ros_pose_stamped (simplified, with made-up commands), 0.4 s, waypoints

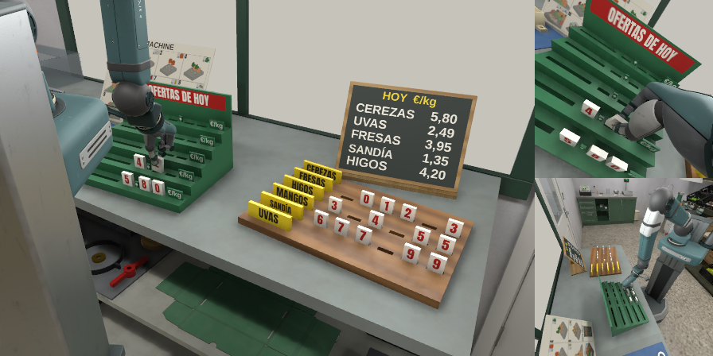R 487 -65 89, 8 19 -98, 89 -46 -1, 0, tips 15 35 124, 16 56 126, 6 44 66. Base. Camera -441 -326 567, 87 -1 -49, 0 -100 2
pose: {position: {x: 0.4874, y: -0.0650, z: 0.0887}, orientation: {x: -0.850, y: -0.516, z: -0.084, w: 0.059}}
gripper: {position: 0.0000}
thumb: {thumb_x: 0.0152, thumb_y: 0.0353, thumb_z: 0.1241}
index: {index_x: 0.0161, index_y: 0.0556, index_z: 0.1257}
middle: {middle_x: 0.0064, middle_y: 0.0436, middle_z: 0.0663}
base: {forward: 0.0000, left: 0.0000, turn_left: 0.000}

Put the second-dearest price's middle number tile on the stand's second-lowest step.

pose: {position: {x: 0.4892, y: -0.0630, z: 0.0816}, orientation: {x: -0.848, y: -0.518, z: -0.102, w: 0.042}}
thumb: {thumb_x: 0.0160, thumb_y: 0.0397, thumb_z: 0.1229}
index: {index_x: 0.0170, index_y: 0.0499, index_z: 0.1238}
middle: {middle_x: 0.0063, middle_y: 0.0435, middle_z: 0.0660}
base: {forward: -0.0001, left: 0.0000, turn_left: 0.000}
